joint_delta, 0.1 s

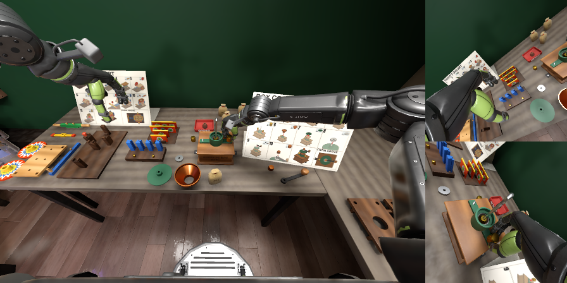R joints 103 32 -115 96 -104 40 -142, 551 -72 115, 0 -2 -100, 82 58 -1, 20, tips 15 29 125, 24 64 125, 6 65 126, -10 40 66, -22 39 60. L joints 123 67 -95 114 85 -82 47, 458 288 323, 0 0 -100, -100 2 0, 75, tips 15 -2 125, 24 -92 125, 7 -92 126, -10 -40 66, -21 -39 60. Torso joints 370. Base. Head 0 47. Camera 103 1 559, 69 0 -73, 0 -100 0

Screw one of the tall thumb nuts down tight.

R500498500506477508545498t500501500i500501500m500499500r500500500l500500500 L500500500500500500500501t500500500m500499500r500500500l500500500 B500500500
